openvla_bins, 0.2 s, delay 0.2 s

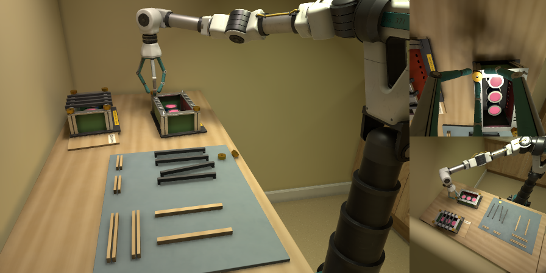R -218 -193 1319, 0 89 45, 97 12 -23, 36, tips 0 -24 199, 21 12 200, -21 12 199. Base. Camera 521, 1 -90 -44

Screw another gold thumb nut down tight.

128 128 128 128 48 89 52 128 128 128 128 128 128 128 128 128 128 128 128
